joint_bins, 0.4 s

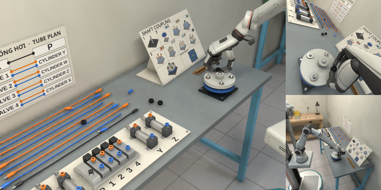R joints 8 21 109 38 52 -114, 616 52 75, 0 0 -100, 56 83 0, 13, tips 27 42 154, 25 88 156, 9 63 99, -14 59 88, -31 59 79. Torso joints 516. Base. Camera -411 1036 880, 73 -39 -56, -50 -87 -4

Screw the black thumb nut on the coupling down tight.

128 128 128 128 128 128 17 113 133 128 141 123 128 128 128 128 128 128 128 128 128 128 128 128 128 128
